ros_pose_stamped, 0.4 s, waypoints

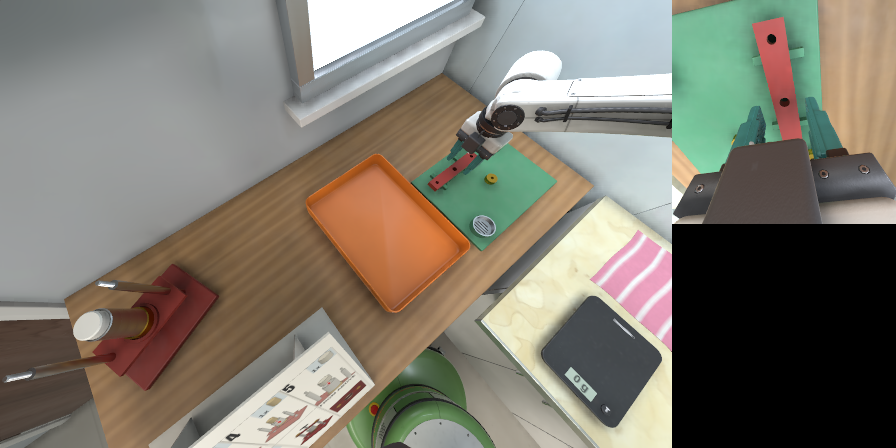R 753 -255 68, 0 0 -100, 94 35 0, 48. Base. Head -17 69. Camera 495 178 570, 35 -11 -93, -30 -96 0
pose: {position: {x: 0.7534, y: -0.2545, z: 0.0682}, orientation: {x: 0.569, y: 0.822, z: 0.001, w: 0.000}}
gripper: {position: 0.0476}
base: {forward: 0.0000, left: 0.0000, turn_left: 0.000}
head: {pan: -0.300, tilt: 1.201}

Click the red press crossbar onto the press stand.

pose: {position: {x: 0.7538, y: -0.2548, z: 0.0315}, orientation: {x: 0.572, y: 0.820, z: 0.001, w: 0.000}}
base: {forward: 0.0002, left: -0.0001, turn_left: 0.000}
head: {pan: -0.300, tilt: 1.199}
